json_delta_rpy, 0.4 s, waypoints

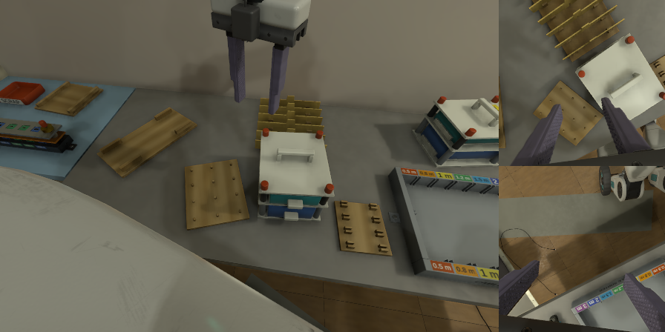R 329 -425 219, 0 0 -100, 30 95 0, 128. L 461 199 235, 1 0 -100, -3 -100 0, 60. Base. Head 29 52. Camera 136 36 495, 54 30 -78, 48 -88 0

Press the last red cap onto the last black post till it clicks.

{"right": {"position": {"x": 0.2, "y": -0.2, "z": -0.4}, "rotation": {"roll": -0.1, "pitch": 0.0, "yaw": 0.0}}, "left": {"position": {"x": -4.6, "y": 6.5, "z": -1.0}, "rotation": {"roll": 0.2, "pitch": 0.4, "yaw": 0.0}}, "base": {"forward": -0.1, "left": 0.0, "turn_left": 0.0}}
